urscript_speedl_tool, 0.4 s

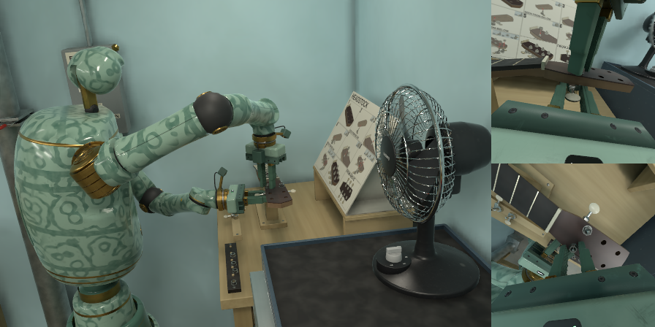R 20 519 1277, 0 100 -1, 81 0 -59, 21. L 20 562 1280, 100 -1 -7, -7 1 -100, 24. Base. Camera 735, -3 33 94, 100 9 0

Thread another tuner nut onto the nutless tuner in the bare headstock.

speedl(in_tool([-0.001, 0.000, -0.003, -0.01, 0.00, -2.18]), a=5) # right
rq_move(205) # right
speedl(in_tool([0.000, 0.000, 0.000, 0.00, 0.00, 0.00]), a=5) # left
rq_move(254) # left
set_base([0.000, 0.000, 0.000])
